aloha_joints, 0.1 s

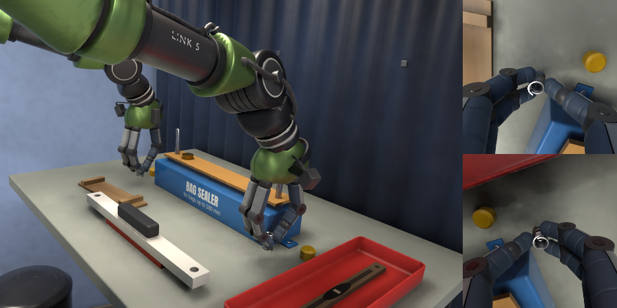R joints -5 1 73 -17 -39 -153, 502 -204 43, -5 1 -100, -97 22 5, 7, tips 0 -15 145, 12 9 147, -12 10 147. L joints -7 2 71 -18 -39 -152, 506 191 43, -5 -1 -100, 98 20 -5, 6, tips 0 12 145, 12 -13 146, -12 -10 147. Torso joints 835. Base. Camera 83 -554 313, 66 71 -26, 74 -67 7
[-0.116, 0.034, 1.248, -0.306, -0.681, -2.646, 0.05, 0.000, 0.012, 0.145, 0.012, -0.013, 0.146, -0.012, -0.010, 0.147, -0.082, 0.017, 1.270, -0.289, -0.679, -2.668, 0.06, 0.000, -0.015, 0.145, 0.012, 0.009, 0.147, -0.012, 0.010, 0.147, 0.835, 0.000, 0.000, 0.000]

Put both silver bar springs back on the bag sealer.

[-0.136, 0.028, 1.426, -0.269, -0.854, -2.690, 0.00, 0.000, 0.002, 0.141, 0.012, -0.005, 0.143, -0.012, -0.001, 0.143, -0.103, 0.014, 1.444, -0.256, -0.850, -2.707, 0.00, 0.000, -0.007, 0.142, 0.012, 0.006, 0.145, -0.012, 0.006, 0.145, 0.835, 0.000, 0.000, 0.000]
